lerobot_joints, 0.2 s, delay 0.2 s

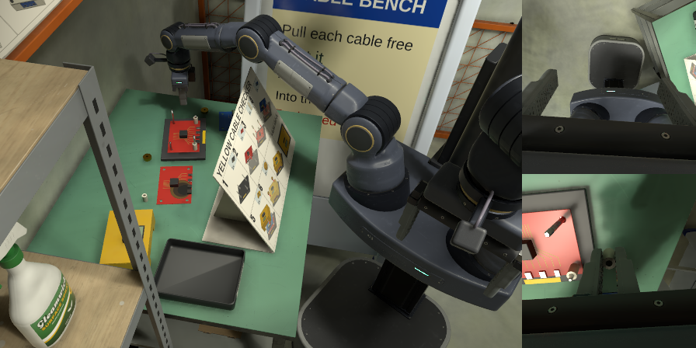R joints 84 53 -3 37 1 70 -41, 113 -817 76, 0 0 -100, -70 -71 0, 13. L joints -32 25 3 54 -19 111 29, 436 91 510, 0 0 -100, 0 -100 0, 110. Torso joints 576. Base. Camera 828 98 987, -52 -42 -74, -66 75 4
{"right_j1.pos": 83.7, "right_j2.pos": 52.7, "right_j3.pos": -3.3, "right_j4.pos": 37.4, "right_j5.pos": 0.9, "right_j6.pos": 69.9, "right_j7.pos": -40.9, "right_grip.pos": 12, "left_j1.pos": -31.7, "left_j2.pos": 25.1, "left_j3.pos": 3.2, "left_j4.pos": 54.4, "left_j5.pos": -19.0, "left_j6.pos": 111.3, "left_j7.pos": 29.4, "left_grip.pos": 100, "t1.pos": 576.3, "forward.pos": 0.0, "left.pos": 0.0, "turn_left.pos": 0.0}

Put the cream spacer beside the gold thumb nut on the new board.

{"right_j1.pos": 76.9, "right_j2.pos": 49.1, "right_j3.pos": -4.4, "right_j4.pos": 39.5, "right_j5.pos": -0.5, "right_j6.pos": 72.0, "right_j7.pos": -34.7, "right_grip.pos": 0, "left_j1.pos": -31.7, "left_j2.pos": 25.1, "left_j3.pos": 3.2, "left_j4.pos": 54.3, "left_j5.pos": -19.0, "left_j6.pos": 111.3, "left_j7.pos": 29.5, "left_grip.pos": 100, "t1.pos": 576.2, "forward.pos": -0.1, "left.pos": 0.0, "turn_left.pos": 0.0}
